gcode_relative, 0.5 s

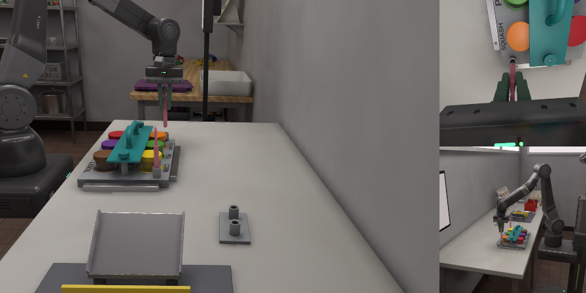R 450 171 998, 0 0 -100, -100 -1 0, 11. Base. Camera 558 -970 1268, 6 94 -33, 100 -5 4

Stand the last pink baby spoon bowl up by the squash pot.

G91 G1 X0.0 Y0.2 Z-4.6 A0.0 B0.0 C0.0 S9.2
